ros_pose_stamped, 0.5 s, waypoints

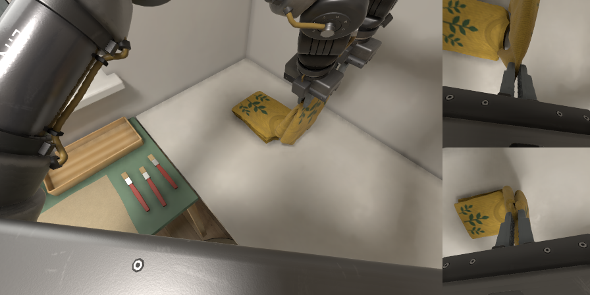R 620 -264 251, 8 -7 -99, -67 -74 0, 8. L 519 -173 248, 24 -22 -95, -67 -74 0, 7. Base. Head 6 57. Camera 120 6 604, 54 6 -84, 10 -99 0
right_pose: {position: {x: 0.6204, y: -0.2644, z: 0.2510}, orientation: {x: 0.933, y: -0.357, z: 0.049, w: 0.018}}
right_gripper: {position: 0.0084}
left_pose: {position: {x: 0.5190, y: -0.1727, z: 0.2479}, orientation: {x: 0.921, y: -0.353, z: 0.154, w: 0.059}}
left_gripper: {position: 0.0070}
base: {forward: 0.0000, left: 0.0000, turn_left: 0.000}
head: {pan: 0.105, tilt: 0.995}

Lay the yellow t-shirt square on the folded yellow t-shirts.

right_pose: {position: {x: 0.6677, y: -0.2129, z: 0.2279}, orientation: {x: 0.931, y: -0.361, z: 0.052, w: 0.017}}
right_gripper: {position: 0.0079}
left_pose: {position: {x: 0.5657, y: -0.1218, z: 0.2250}, orientation: {x: 0.921, y: -0.353, z: 0.155, w: 0.059}}
left_gripper: {position: 0.0077}
base: {forward: -0.0001, left: 0.0000, turn_left: 0.000}
